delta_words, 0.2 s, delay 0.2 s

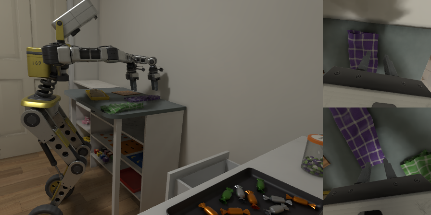R -183 247 1579, 14 99 9, 53 0 -85, 36. L -34 248 1678, 15 98 9, 53 0 -85, 36. Base. Camera 1142, 2 23 97, 100 -7 0

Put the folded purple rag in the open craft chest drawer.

R right 20 down 37 near 8 tipaway 3 ccw 8 tipright 4 L right 10 down 36 away 9 tipaway 2 ccw 8 tipright 4 B500500500
